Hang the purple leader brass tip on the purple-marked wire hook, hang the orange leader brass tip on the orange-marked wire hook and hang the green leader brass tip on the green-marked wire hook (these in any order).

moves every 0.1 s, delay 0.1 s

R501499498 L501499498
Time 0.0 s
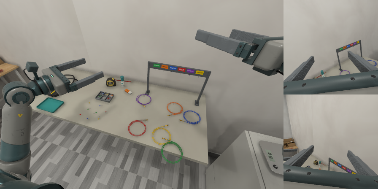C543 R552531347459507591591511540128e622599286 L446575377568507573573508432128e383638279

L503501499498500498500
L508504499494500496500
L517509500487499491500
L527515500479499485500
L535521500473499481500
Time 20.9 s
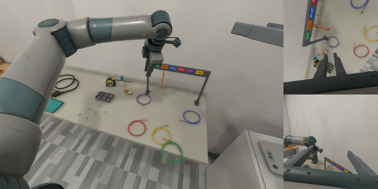C543 R570525339458507590590512541128e636595274 L504598392486593533509535407022e430539354

L479564516490537519500
L480571518490536518500
L482576519489535517500
L483578519490534515500
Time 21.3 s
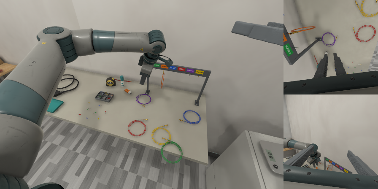C543 R569525341459507591591512540128e634595275 L499615399480593531469524408022e429545359

L484576519490531514500
L486573517491528512500
L489563512494521509500
L493552508496514506500
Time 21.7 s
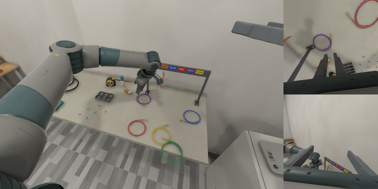C543 R569525341459507591591512540128e634595275 L494639406475593527437506423022e432556360

L496537503
L498525501
L499513500
hold
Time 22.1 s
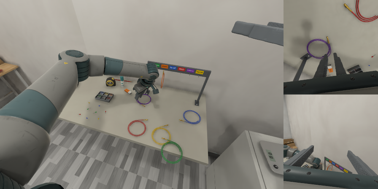C543 R569525341459507591591512540128e634595275 L492653408473593527428499431022e435564359

hold
hold
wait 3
R498498498
hold
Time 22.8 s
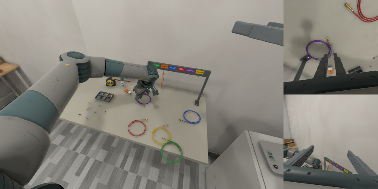C543 R569525341459507591591512540128e634595275 L492655408474593527428500431022e435565359

hold
hold
L499503500
L498507501
L498511501
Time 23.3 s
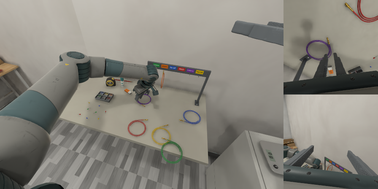C543 R569525341459507591591512540128e634595275 L492656408474593527428500431022e435565359

L498512501
L498512501
L499511500
L499509499
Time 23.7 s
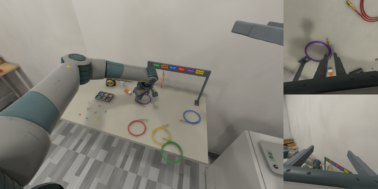C543 R569525341459507591591512540128e634595275 L492659409474593527428500431022e436568359

L499507499
hold
hold
hold
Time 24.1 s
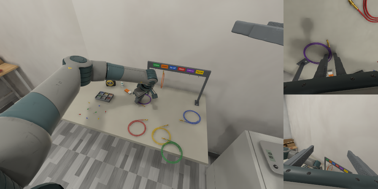C543 R569525341459507591591512540128e634595275 L492662409474593527428500431022e436569359

L500499499500500500478
hold
hold
hold
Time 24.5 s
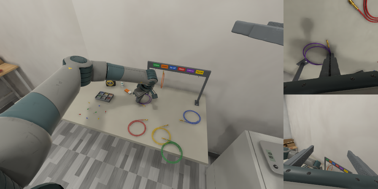C543 R569525341459507591591512540128e634595275 L492662409474593527428499431003e436569359

hold
hold
L499495499500500500509
L499489499
L499479499500500500509
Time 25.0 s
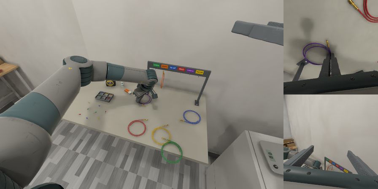C543 R569525341459507591591512540128e634595275 L492662409474593527428499431005e436568359

L499470499500500500497
L500460499
L500452499
L499446499
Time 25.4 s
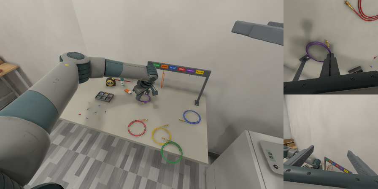C543 R569525341459507591591512540128e634595275 L492654409474593527427499431001e435564359

L499445499
L499449499
L500457499500500500509
L500470499
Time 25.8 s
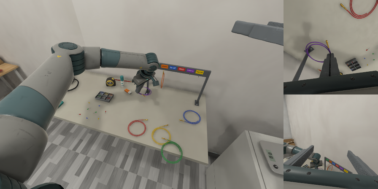C543 R569525341459507591591512540128e634595275 L492636409474593527427500431002e432554360

L499484499500499500509
hold
L499498499500500500509
hold
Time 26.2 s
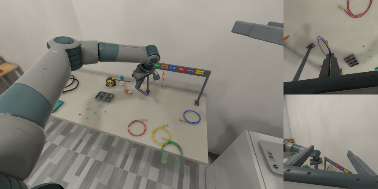C543 R569525341459507591591512540128e634595275 L492631409474593527428500431004e432552360

hold
hold
hold
hold
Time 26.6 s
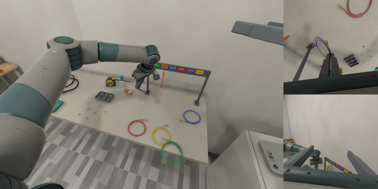C543 R569525341459507591591512540128e634595275 L492631409474593527428500431004e432552360

hold
hold
hold
hold
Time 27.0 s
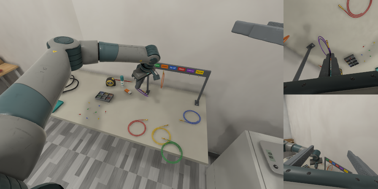C543 R569525341459507591591512540128e634595275 L492631409474593527428500431004e432552360

hold
hold
hold
L503496492501497497500
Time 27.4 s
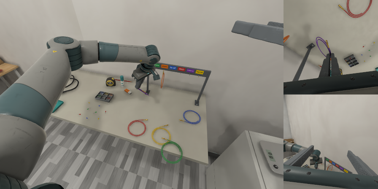C543 R569525341459507591591512540128e634595275 L492631409474593527428500431004e432552360

L507493484502493494500
L515488470503487488500
L521484459503483483500e485495498
L526482451503479479500e481496497
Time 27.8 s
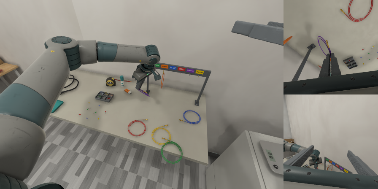C543 R569525341459507591591512540128e634595275 L495629403479594527434507425004e428551359

L529481449502477477500e481498497
L531481450500475476500e487505498
L533481454499475476500e489505498
Re499502500 L535482459498474477500e494508499
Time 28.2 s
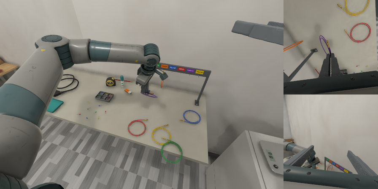C543 R569524341459507591591512540128e634595275 L504623388495596527457522412004e423550358

L536484464497474477500e498509500
L538484470495474477500
L540485476494475477500
L543487482493475477500
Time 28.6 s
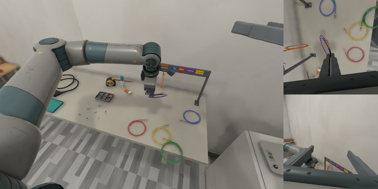C543 R569525341459507591591512540128e634595275 L514619379509596525486526405004e422552358

L545488488492475477500
L547490495490475477500
L549491500489475477500
L550491506487475477500
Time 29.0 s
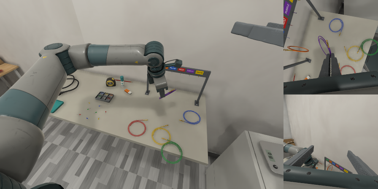C543 R570525340459507591591512540128e635595274 L528615373526594522518517403004e426557357

L551492510486475478500
L553493515485476478500
L553494519485477479500
L550496522485479481500e527520500
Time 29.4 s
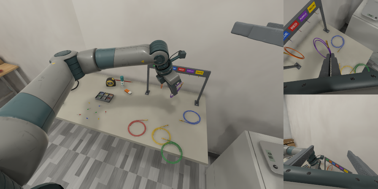C543 R572527341459507591591512540128e637597275 L549616377544588516548492412004e436568358

L544498524487482484500
L533501525491487488500
L523503525
L513505521
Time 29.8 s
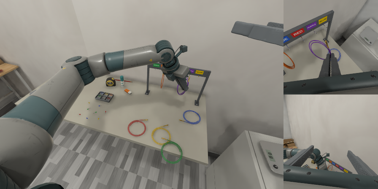C543 R571524340457507590590512542128e637594275 L559612382555583515561473425004e440569355

L507505516
L503503509500499499500
hold
hold
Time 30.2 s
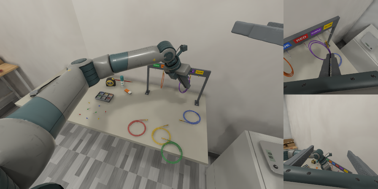C543 R571524340457507590590512542128e637594275 L563614389557581515562470428004e444571355

hold
hold
L497498500499504502500
L495498500497509504500
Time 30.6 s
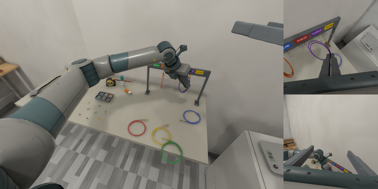C543 R569525341459507591591512540128e634595275 L562615390557581514561470426004e442571359

L492497501494513507500
L490496501493516508500
L490496501492518509500
L490495501492518509500
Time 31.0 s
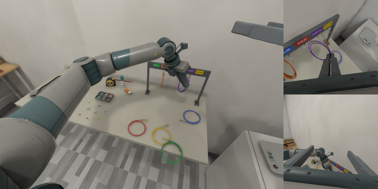C543 R569525341459507591591512540128e634595275 L560614391553585504554470421004e445569359

L490495502492519509500
L490495502492518509500
L490495502493517508500
L492495502494515507500
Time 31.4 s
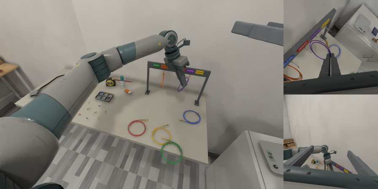C543 R571524340457507590590512542128e637594275 L558613390544589487542467416004e456564355

L494496501496510505500
L496498500498506503500
L497498499
hold
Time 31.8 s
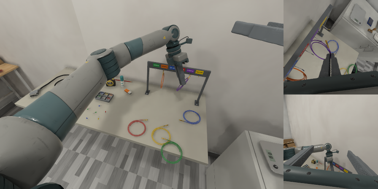C543 R571524340457507590590512542128e637594275 L557612391536590477533464413004e465560354

hold
hold
hold
hold
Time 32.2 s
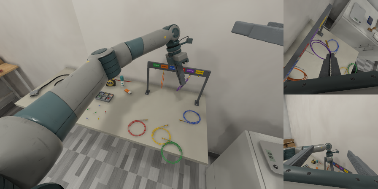C543 R571524340457507590590512542128e637594275 L556612391536590476532464412004e466560354

hold
L498499499
hold
hold
